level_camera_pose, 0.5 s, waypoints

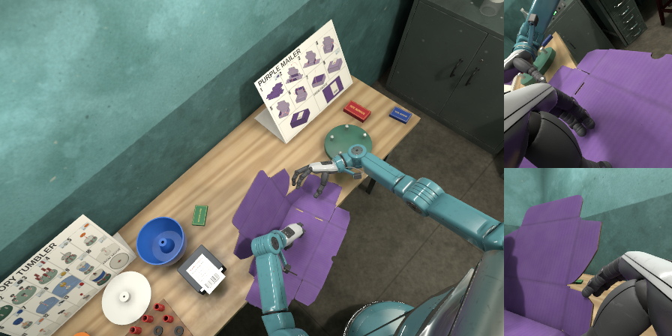R 60 1207 517, -56 55 -62, -82 -48 31, 70, tips 15 1 125, 19 79 126, 4 93 126. L 4 1249 339, 0 100 1, -69 1 -72, 46, tips 15 -17 124, 21 -77 125, 4 -78 125. Base. Camera 2067, -10 89 45, 99 11 0
R515802379444555438418452531070t500500500i500500500m500500500 L501812335500600501431501428046t500500500i500500500m500500500 B500500500

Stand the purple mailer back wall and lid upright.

R515803380445555437417453531076i502513500 L501815334500600500431500428050t501503501i501500500m500497501
